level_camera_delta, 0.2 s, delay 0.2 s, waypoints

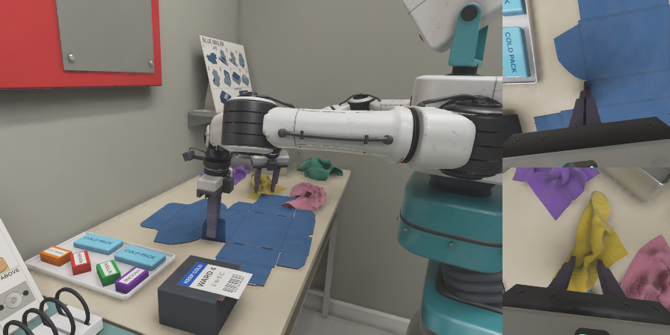R 62 412 1191, -8 93 37, 98 0 20, 52. L -93 401 799, -7 100 2, 27 0 96, 2. Base. Camera 429, 1 27 96, 100 -3 0

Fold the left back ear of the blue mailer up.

R501503501500501500496 L500503499499500500498 B500500500
